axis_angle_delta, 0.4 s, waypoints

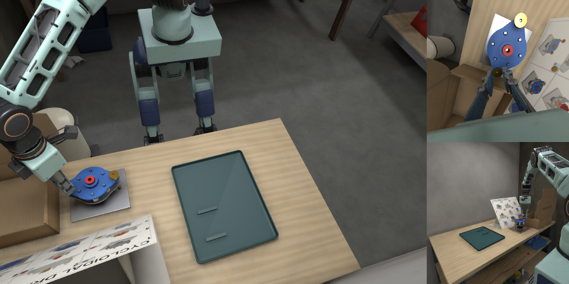R 523 -380 115, 0 0 -100, 78 63 0, 23. Base. Camera 905 -142 806, -51 21 -83, 27 96 8

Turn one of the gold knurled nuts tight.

position: -0.3 0.1 0.0; rotation: 0.00 0.01 -1.00 50.3; gripper: 0.1
